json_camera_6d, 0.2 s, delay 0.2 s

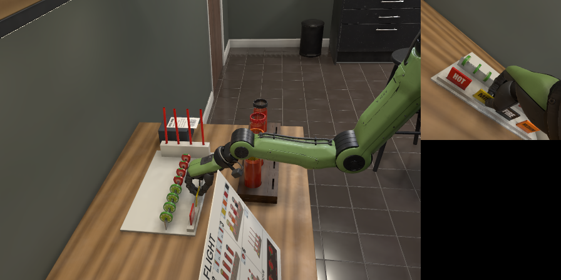R -35 156 1147, -9 79 61, -99 -16 6, 0, tips 15 41 124, 21 55 122, 4 55 125, -10 40 66. Base. Camera 1644, -6 -84 -55
{"arm": {"position": [-0.035, 0.156, 1.147], "rotation": [-0.145, 0.599, -0.787, -0.986, -0.156, 0.062], "gripper": 0.000, "thumb": [0.015, 0.041, 0.124], "index": [0.021, 0.055, 0.122], "middle": [0.004, 0.055, 0.125], "ring": [-0.010, 0.040, 0.066]}, "base": [0.000, 0.000, 0.000]}

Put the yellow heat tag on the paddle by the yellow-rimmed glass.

{"arm": {"position": [-0.047, 0.123, 1.134], "rotation": [-0.163, 0.600, -0.783, -0.980, -0.187, 0.061], "gripper": 0.000, "thumb": [0.016, 0.049, 0.121], "index": [0.020, 0.050, 0.120], "middle": [0.004, 0.050, 0.122], "ring": [-0.010, 0.041, 0.065]}, "base": [0.000, 0.000, 0.000]}
